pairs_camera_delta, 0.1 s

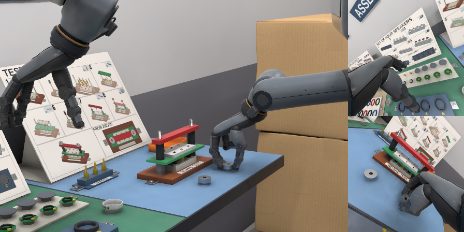R 131 115 1393, 2 98 21, -85 -9 52, 22, tips 17 24 123, 25 63 125, 6 63 125, -14 43 56. L -222 7 984, 3 98 20, 98 2 -22, 96, tips 17 13 122, 29 -106 123, 6 -107 125, -18 -107 121. Camera 419, -3 -98 -20

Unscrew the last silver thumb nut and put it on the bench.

R: position x=+0 y=+0 z=+0 grip=-15 thumb thumb_x=+0 thumb_y=+3 thumb_z=-1 index index_x=+0 index_y=-1 index_z=-1 middle middle_x=+0 middle_y=-2 middle_z=-1 ring ring_x=+0 ring_y=-1 ring_z=+1 | L: position x=+0 y=+0 z=+0 rotation rx=+0.0 ry=-0.1 rz=+0.0
